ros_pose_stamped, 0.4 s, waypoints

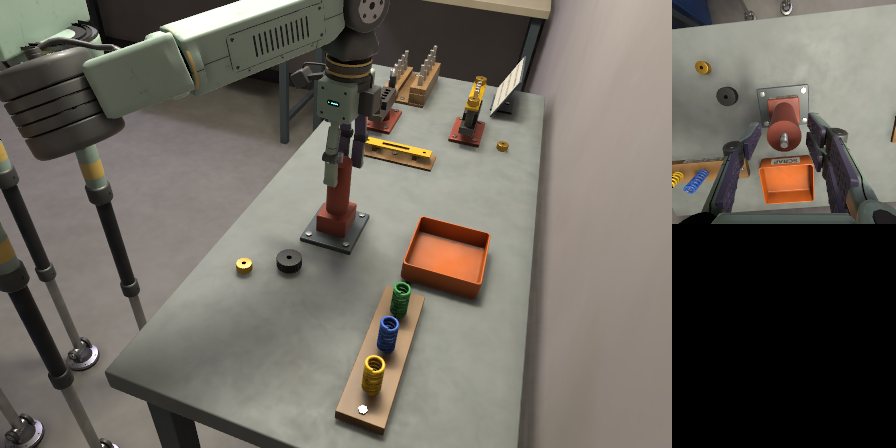R 686 -4 983, -1 0 -100, 23 97 0, 58. Base. Camera 799 -657 1394, -13 77 -63, 98 21 5
pose: {position: {x: 0.6863, y: -0.0045, z: 0.9826}, orientation: {x: -0.118, y: -0.993, z: 0.000, w: 0.003}}
gripper: {position: 0.0580}
base: {forward: 0.0000, left: 0.0000, turn_left: 0.000}

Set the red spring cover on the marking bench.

pose: {position: {x: 0.6858, y: -0.0046, z: 0.9688}, orientation: {x: -0.118, y: -0.993, z: -0.001, w: 0.001}}
base: {forward: 0.0002, left: -0.0001, turn_left: 0.000}
